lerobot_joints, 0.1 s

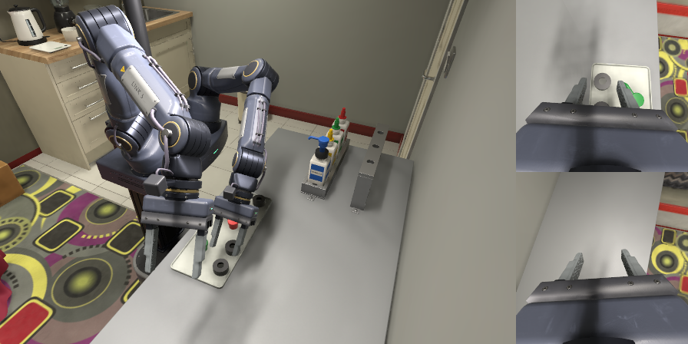R joints -9 22 -37 85 -44 48 69, 496 -541 265, 19 -59 -79, -95 -32 0, 72. L joints -27 80 32 62 -29 31 -35, 463 -339 75, 2 -65 -76, -100 -3 0, 56. Torso joints 526. Base. Camera 766 -763 722, -35 71 -62, 90 44 0
{"right_j1.pos": -8.8, "right_j2.pos": 21.5, "right_j3.pos": -36.8, "right_j4.pos": 84.6, "right_j5.pos": -44.1, "right_j6.pos": 48.5, "right_j7.pos": 68.8, "right_grip.pos": 65, "left_j1.pos": -27.1, "left_j2.pos": 79.5, "left_j3.pos": 32.4, "left_j4.pos": 61.6, "left_j5.pos": -28.8, "left_j6.pos": 31.4, "left_j7.pos": -34.9, "left_grip.pos": 51, "t1.pos": 526.3, "forward.pos": 0.0, "left.pos": 0.0, "turn_left.pos": 0.0}

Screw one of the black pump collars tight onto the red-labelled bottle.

{"right_j1.pos": -8.8, "right_j2.pos": 21.5, "right_j3.pos": -36.8, "right_j4.pos": 84.6, "right_j5.pos": -44.1, "right_j6.pos": 48.5, "right_j7.pos": 68.9, "right_grip.pos": 65, "left_j1.pos": -27.6, "left_j2.pos": 81.4, "left_j3.pos": 32.8, "left_j4.pos": 59.9, "left_j5.pos": -28.9, "left_j6.pos": 31.3, "left_j7.pos": -36.2, "left_grip.pos": 51, "t1.pos": 526.4, "forward.pos": 0.0, "left.pos": 0.0, "turn_left.pos": 0.0}
